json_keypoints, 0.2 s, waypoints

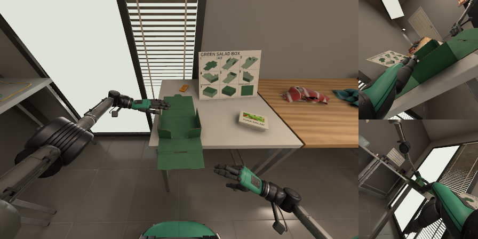R 321 -190 800, 38 70 -61, 28 54 79, 96, tips 15 -12 123, 24 104 125, 6 106 125, -10 40 66, -21 39 59. L 617 137 885, 5 -46 -89, -7 88 -46, 30, tips 56 -104 75, 27 -143 97, 4 -153 102, -18 -145 98, -40 -123 85. Base. Head 0 39. Camera 123 0 1341, 72 0 -69, 0 -100 0
{"right": {"points": [275.6, -273.8, 873.4, 304.4, -221.7, 754.2, 337.1, -158.7, 846.0], "thumb": [14.9, -12.2, 122.9], "index": [23.5, 104.2, 124.8], "middle": [6.0, 106.2, 125.5], "ring": [-9.9, 40.0, 65.6], "little": [-21.3, 39.4, 59.2]}, "left": {"points": [611.8, 192.2, 990.8, 615.6, 158.7, 873.0, 619.0, 114.9, 896.0], "thumb": [55.6, -103.7, 74.8], "index": [27.0, -143.4, 96.6], "middle": [4.2, -153.0, 102.2], "ring": [-17.9, -144.9, 97.6], "little": [-39.9, -122.7, 85.1]}, "base": [0.0, 0.0, 0.000], "head": [-0.002, 0.680]}

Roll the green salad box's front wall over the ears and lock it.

{"right": {"points": [275.8, -273.8, 873.1, 304.6, -221.7, 753.9, 337.2, -158.7, 845.7], "index": [23.4, 105.9, 123.8], "middle": [5.9, 106.2, 124.8], "ring": [-10.0, 40.0, 66.0], "little": [-21.1, 39.4, 59.3]}, "left": {"points": [612.0, 192.2, 985.5, 615.8, 158.9, 867.6, 619.2, 114.7, 890.8], "thumb": [55.6, -104.1, 75.1], "index": [26.4, -142.9, 96.9], "middle": [4.3, -153.2, 102.0], "ring": [-17.8, -144.4, 97.2], "little": [-40.0, -122.8, 85.0]}, "base": [0.1, 0.0, 0.000]}
